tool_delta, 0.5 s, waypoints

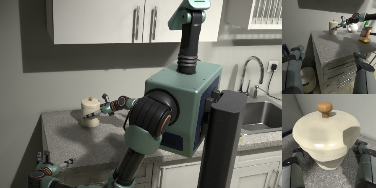R -214 873 1810, -79 48 39, 44 0 90, 126, tips 0 -73 146, 12 72 147, -12 72 147. L -310 850 1280, 6 18 98, 100 0 -6, 126, tips 0 74 146, 12 -73 147, -12 -73 147. Camera 950, 3 38 93, 100 -7 0

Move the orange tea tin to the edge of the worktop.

R499507418516496481474t500514500i500485501m500485500 L501502499500500500475t500485499i500517499m500516499
